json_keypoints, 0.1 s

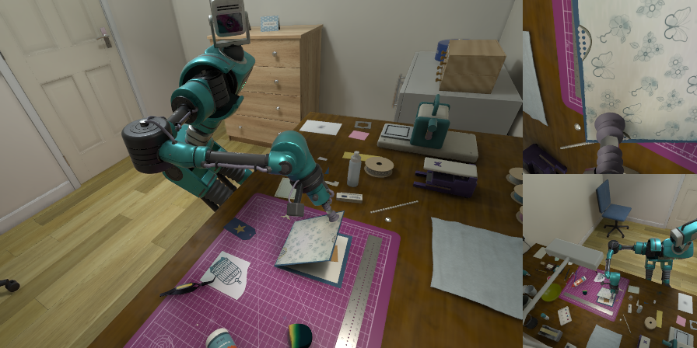R 428 -486 68, 52 -12 -84, -85 -4 -52, 0. Camera 389 -918 496, -20 79 -58, 98 19 -9
{"arm": {"points": [365.2, -471.0, 168.8, 436.6, -485.4, 72.9, 419.6, -486.2, 62.4]}}

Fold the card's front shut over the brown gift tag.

{"arm": {"points": [386.6, -475.6, 163.6, 446.5, -487.8, 59.9, 428.4, -488.3, 51.4]}}
